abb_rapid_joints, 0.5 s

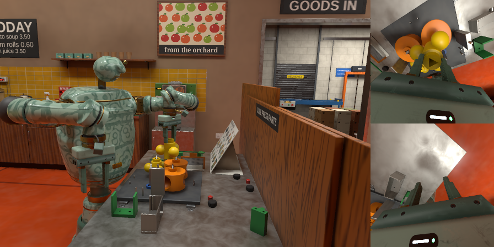R joints 113 56 -108 80 -115 109 2, 521 -404 1100, 0 -1 -100, -25 -97 1, 54. L joints 99 33 -80 114 -126 125 30, 395 113 1125, 0 1 -100, -14 -99 -1, 41. Torso joints 374. Base. Camera 1160 -867 1418, -56 81 -17, 82 57 2
T_ROB_R: MoveAbsJ [113.3,56.1,-107.6,80.1,-115.4,108.9,2.1], vmax, fine, tool0;
T_ROB_R: g_MoveTo 54.2;
T_ROB_L: MoveAbsJ [99.5,32.9,-79.8,114.5,-125.7,125.2,30.4], vmax, fine, tool0;
T_ROB_L: g_MoveTo 40.9;
Set_torso [374.4];
Set_base [0.0,0.0,0.0];

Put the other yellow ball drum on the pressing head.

T_ROB_R: MoveAbsJ [113.3,56.1,-107.6,80.2,-115.4,108.9,2.2], vmax, fine, tool0;
T_ROB_L: MoveAbsJ [97.6,21.0,-78.1,119.2,-125.6,125.1,40.5], vmax, fine, tool0;
T_ROB_L: g_MoveTo 31.1;
Set_base [0.0,0.1,0.0];
